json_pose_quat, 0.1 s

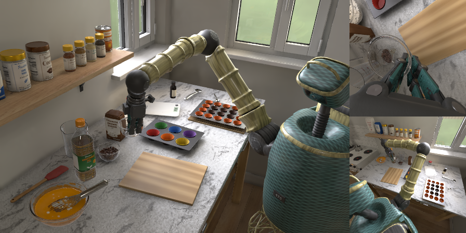R 636 -433 226, -2 -20 -98, 15 97 -21, 9. Base. Camera 1130 606 913, -48 -73 -48, -84 53 4
{"arm": {"position": [0.636, -0.433, 0.226], "rotation": [0.005, -0.074, -0.992, 0.103], "gripper": 0.009}, "base": [0.000, 0.000, 0.000]}

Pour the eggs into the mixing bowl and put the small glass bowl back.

{"arm": {"position": [0.635, -0.433, 0.227], "rotation": [0.004, -0.074, -0.992, 0.104], "gripper": 0.000}, "base": [0.000, 0.000, -0.102]}
